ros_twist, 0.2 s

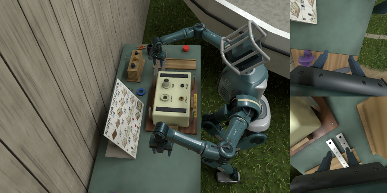R 554 -339 106, 0 0 -100, 95 -30 0, 44. L 450 469 292, 0 0 -100, -99 10 0, 64. Base. Camera 354 1143 1593, 14 -61 -78, -99 -12 -8

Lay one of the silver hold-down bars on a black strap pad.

right_twist: {linear: {x: 0.048, y: -0.074, z: -0.119}, angular: {x: 0.00, y: 0.01, z: 0.65}}
right_gripper: {position: 0.044}
left_twist: {linear: {x: 0.000, y: 0.000, z: 0.000}, angular: {x: 0.00, y: 0.00, z: 0.00}}
left_gripper: {position: 0.064}
cmd_vel: {linear: {x: 0.000, y: 0.000}, angular: {z: 0.00}}
